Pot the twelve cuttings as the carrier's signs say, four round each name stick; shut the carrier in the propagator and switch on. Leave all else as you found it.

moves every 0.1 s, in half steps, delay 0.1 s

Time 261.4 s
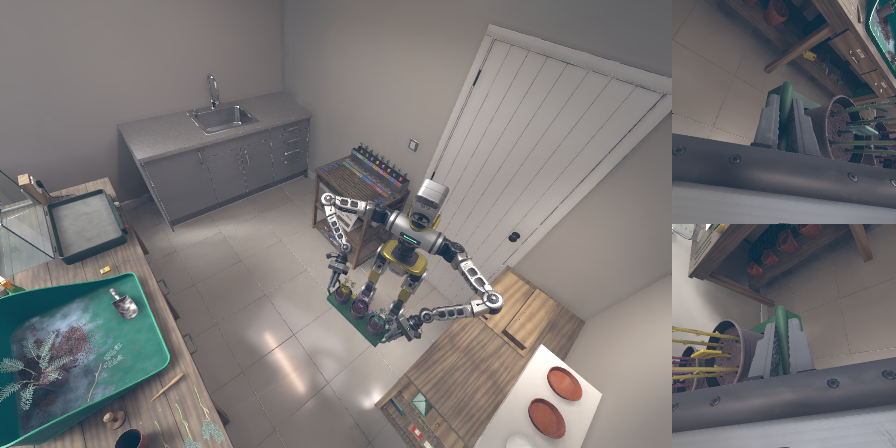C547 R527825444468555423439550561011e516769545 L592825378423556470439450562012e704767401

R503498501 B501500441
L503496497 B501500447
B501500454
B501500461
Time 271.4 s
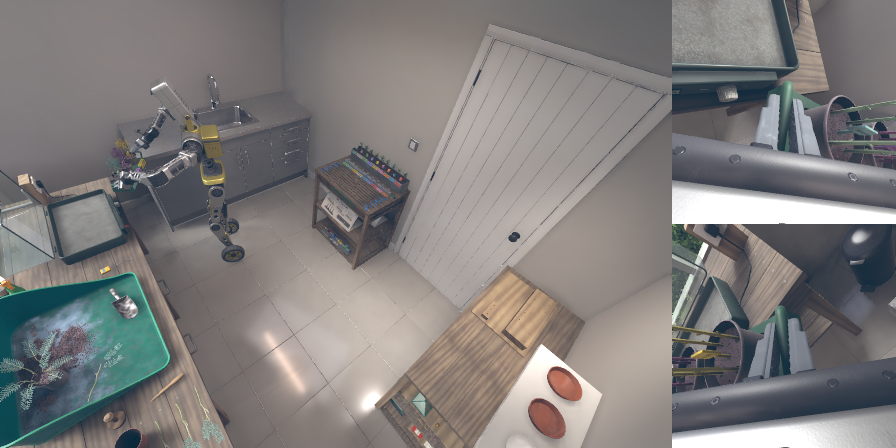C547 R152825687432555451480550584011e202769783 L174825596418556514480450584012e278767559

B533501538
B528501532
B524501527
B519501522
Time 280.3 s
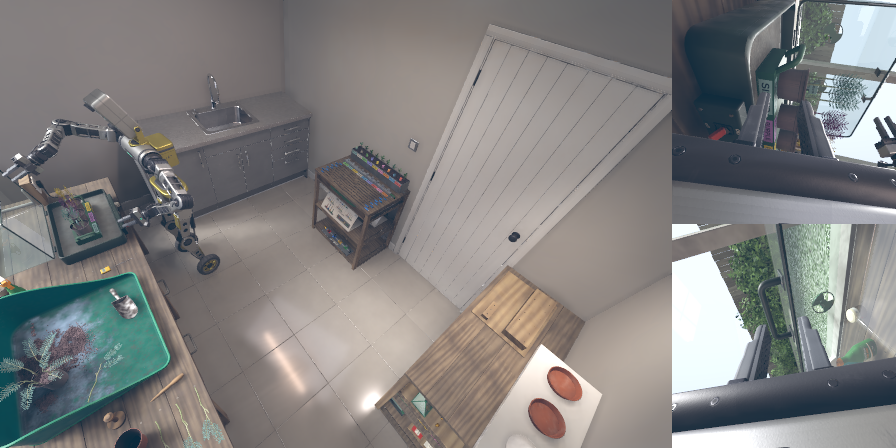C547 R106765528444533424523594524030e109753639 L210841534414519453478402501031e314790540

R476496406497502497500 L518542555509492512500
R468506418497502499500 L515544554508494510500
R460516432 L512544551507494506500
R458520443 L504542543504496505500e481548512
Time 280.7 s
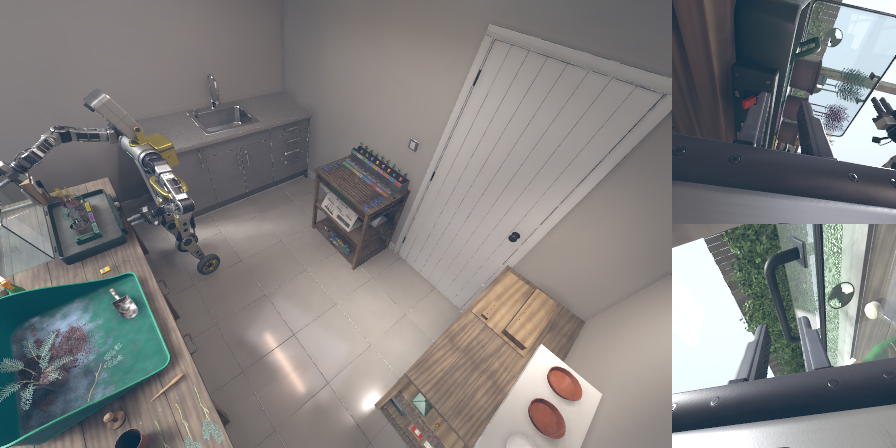C547 R100764508443533425526594521030e118754622 L214850546415515449486401494031e312800543

R463522455 L497540531504496505500
R470518462 L492538518
R476514473 L490530506503498501500
R484508482 L488520498
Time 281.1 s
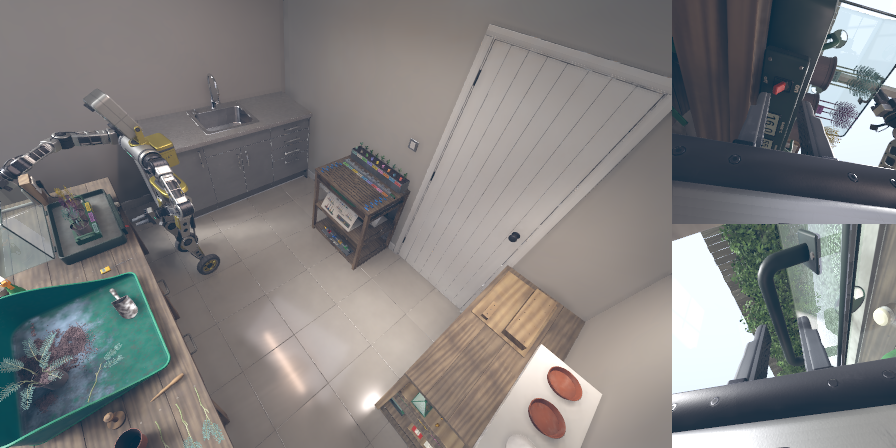C547 R093768499443532425525594521030e124758613 L213859552416514447489401492031e308810545

R491504493 L492510497
hold
R500500500
hold
R500500500500500500479 L500500500500500500492
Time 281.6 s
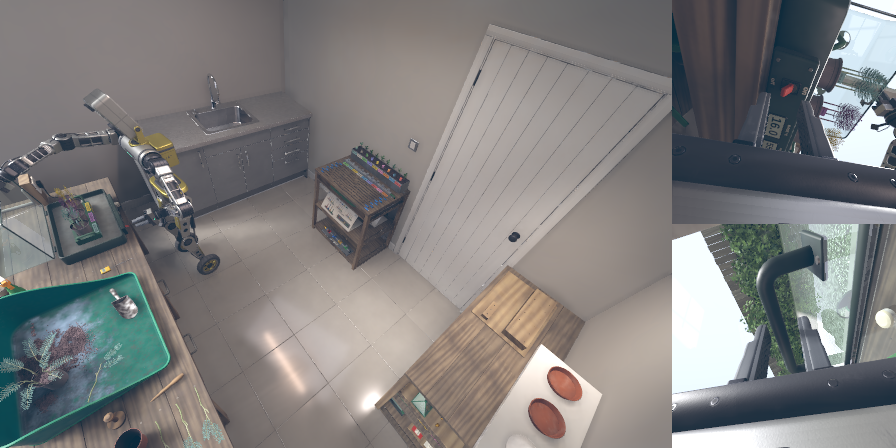C547 R092769497443532424525594521030e126759611 L212860551417514447489401491031e306812546

R500500500
hold
R500502500500500500497
hold
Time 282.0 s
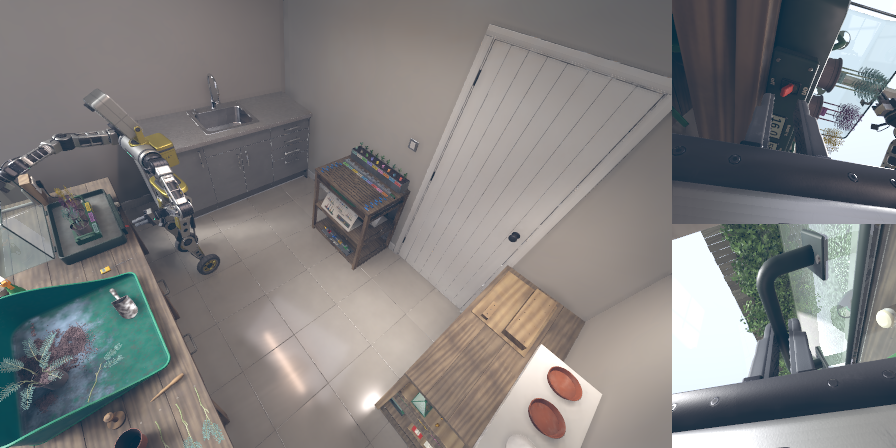C547 R092768497443532424525594521012e126759610 L212860551417514447489401491023e306812546

R500502500500498500497
R500502500500498500505
hold
R503500501
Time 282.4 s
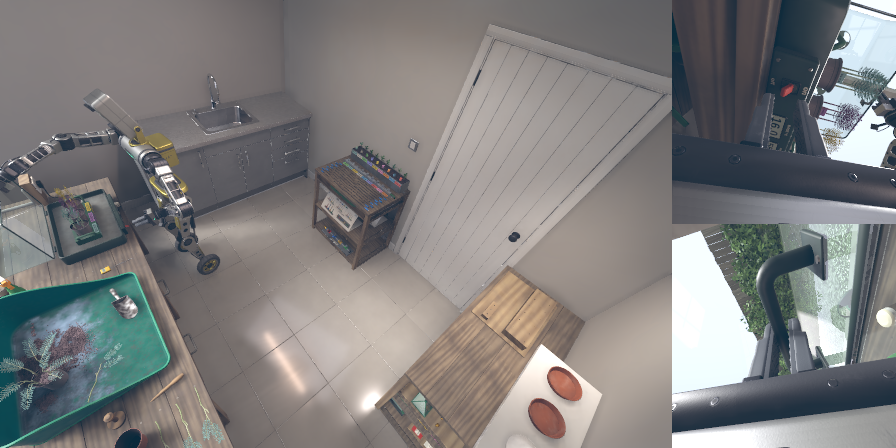C547 R092768497443532424525595521012e126759611 L212860551417514447489401491023e306812546

R510498509503500501500
R523494521e486484519
R546488540504504499500e481474527 L500500500
R565486556506506498500
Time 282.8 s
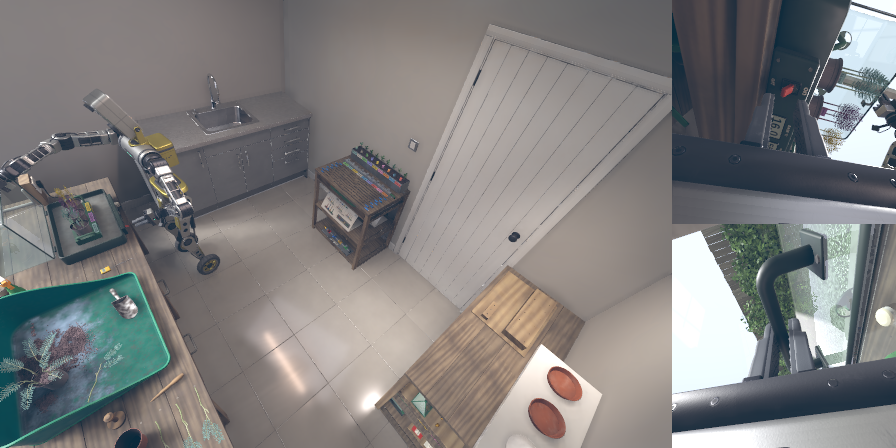C547 R093768499443532424525595521012e124758612 L212860551417514447489401491023e306812546

R576488567507506497500
R582494571507504497500
R584502572509504496500e488474529
R585510574509506496500e494474522
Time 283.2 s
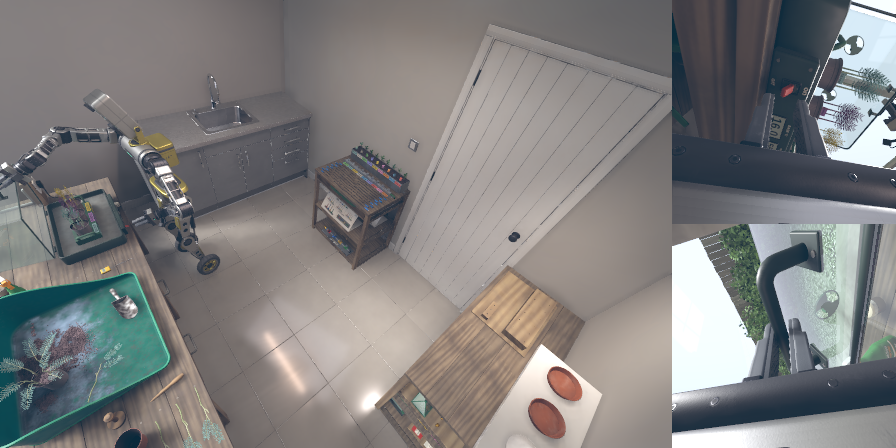C547 R108765512441535428528593522012e119753620 L212861551416514447489401491023e306812546

R582518573510506498500e499480513
R582526571509506496500e501486508
R582534571509506496500
R579542570509506496500
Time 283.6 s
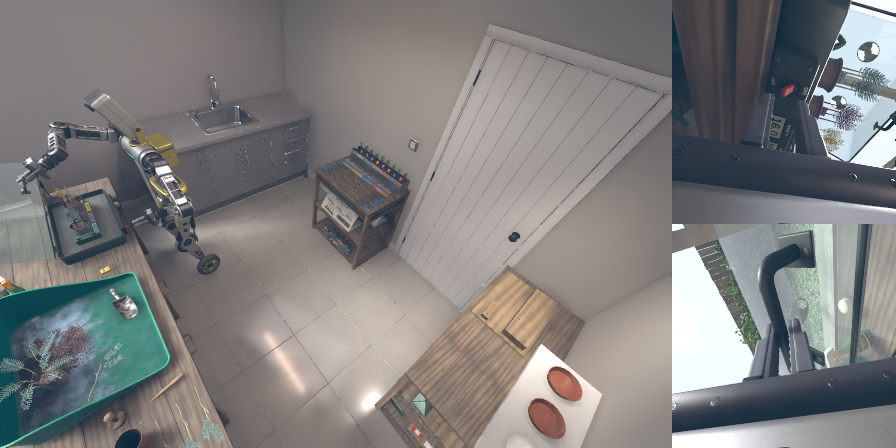C547 R126767527438539432531592525012e119748624 L212861551416514447489401491023e306812546

R576548567509504496500
R573556566509504496500
R572562562509506496500e521500470
R569568561509506496500e535478469
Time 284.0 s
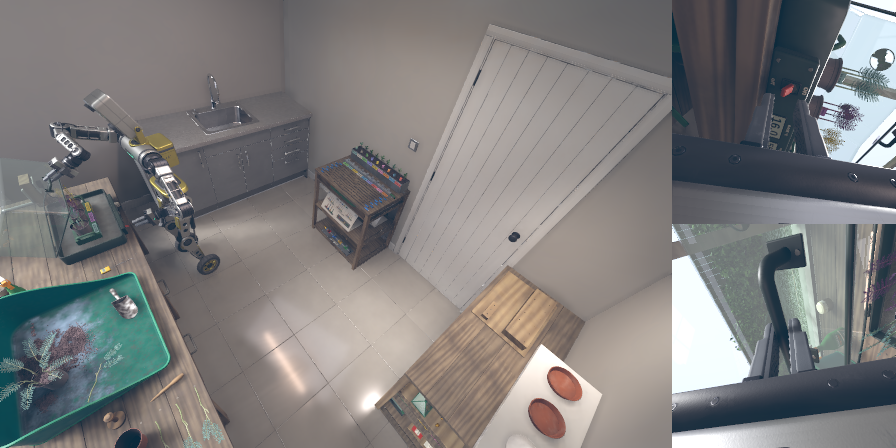C547 R143775542437543436533590527012e120748621 L212860551416514447489401491023e306812546

R565574556509506496500e546462469
R563578555509506496500e557460465
R557584551509506496500e564466460
R553586548509504494500e572468459
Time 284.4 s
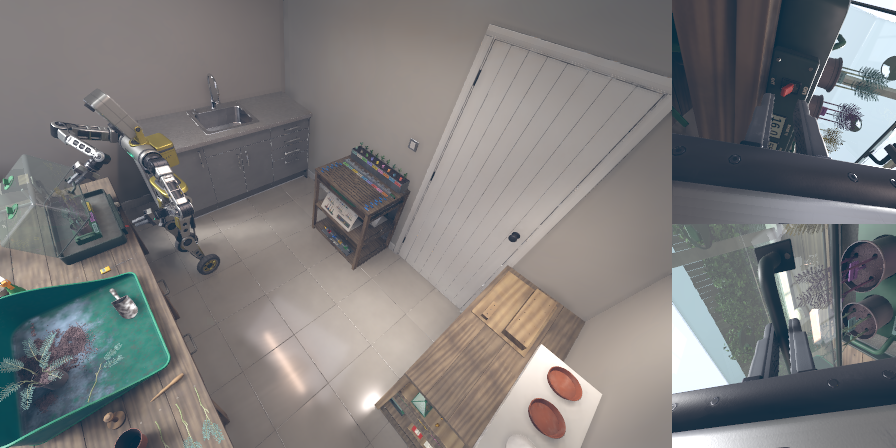C547 R157789554435547441536588530012e130742614 L212860551416514447489401491023e306812546

R549592543508500493500e566480461
R546596540508496488500e553512460
R542600535507496486500e534544456
R536598531506496489500e528560457
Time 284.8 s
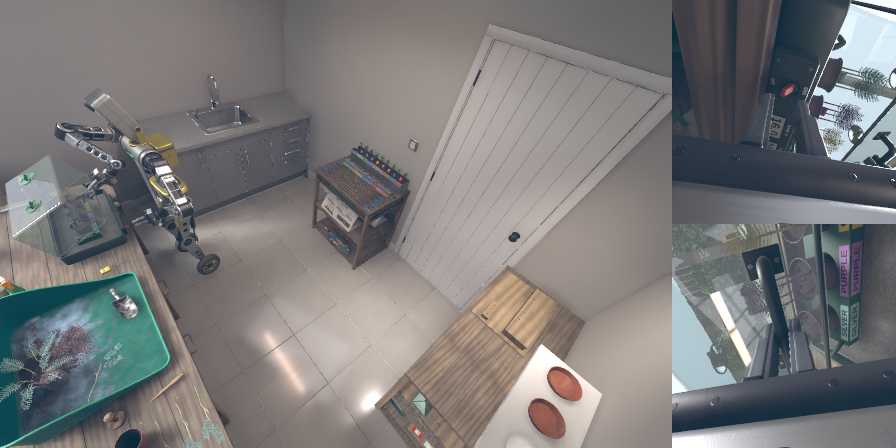C547 R168808564437553443540585535012e143739605 L212860551416514447489401491023e306812546

R529590525505496490500e520562464
R523578519505496490500
R517562515505498491500e503552481
R513548510503498492500
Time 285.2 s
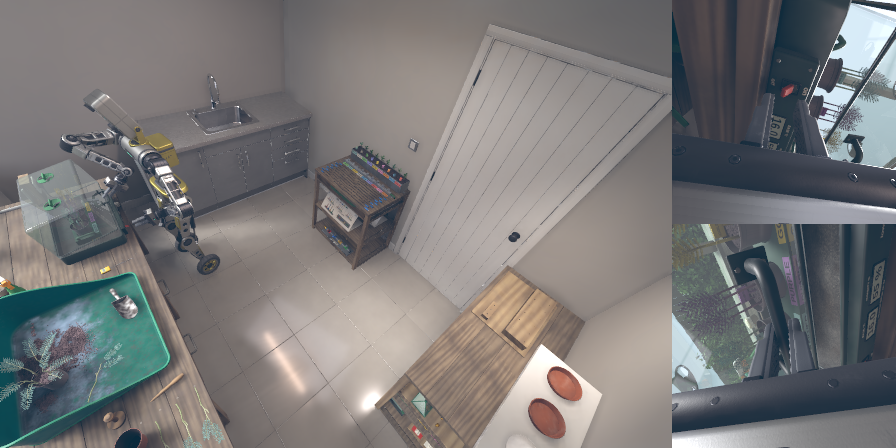C547 R175827569443560443545580539012e148752597 L212860551417514447489401491023e306812546

R507536508
R506526504
R504520505501500497500
R503516503
